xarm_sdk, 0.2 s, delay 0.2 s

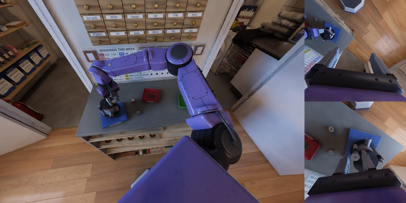R 557 -123 161, 0 0 -100, -13 99 0, 38. L 540 171 484, 0 0 -100, 0 100 0, 94. Base. Head -40 50. Camera 109 -49 629, 49 -41 -77, -64 -77 0
right.set_servo_cartesian([556.8, -123.3, 161.0, 179.8, 0.2, -172.5])
right.set_gripper_position(345)
left.set_servo_cartesian([539.9, 171.0, 483.7, -180.0, 0.0, 180.0])
left.set_gripper_position(850)
base.move(0.0, 0.0, 0.0)
head.move(-39.9, 50.4)

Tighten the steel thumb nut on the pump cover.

right.set_servo_cartesian([556.2, -122.5, 160.8, 179.8, 0.2, -184.4])
right.set_gripper_position(2)
left.set_servo_cartesian([539.9, 170.9, 483.7, -180.0, 0.0, 180.0])
head.move(-39.8, 50.4)
